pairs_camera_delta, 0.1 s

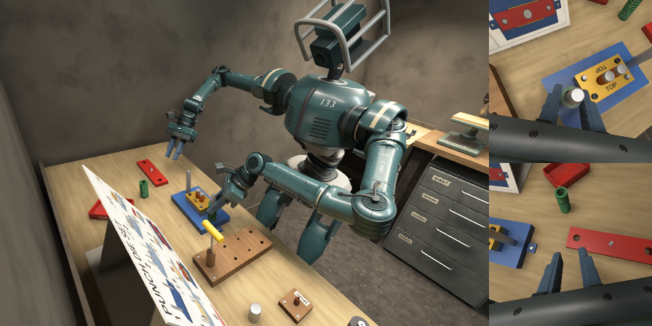R -279 -28 969, -36 93 -10, -89 -31 32, 25. L -99 135 785, -68 63 37, -1 -51 86, 27. Base. Camera 594, 11 -86 -50

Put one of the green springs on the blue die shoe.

R: position x=+0 y=+0 z=+0 | L: position x=+0 y=+1 z=+0 rotation rx=-0.2 ry=+0.2 rz=-0.4 grip=+10 | base forward=+0 left=+0 turn_left=+0.0
